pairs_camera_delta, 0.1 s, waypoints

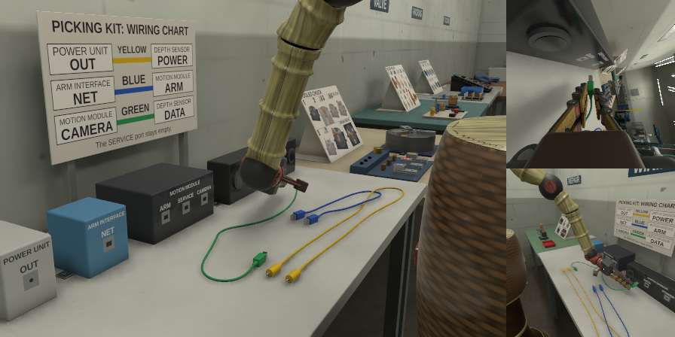R 70 18 1264, 21 4 98, 32 -95 -3, 13. Base. Camera 405, 1 -97 -25

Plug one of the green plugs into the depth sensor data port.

position x=-3 y=+4 z=+29 rotation rx=+4.1 ry=+0.2 rz=-12.1 grip=-13 | base forward=+0 left=+0 turn_left=+0.0
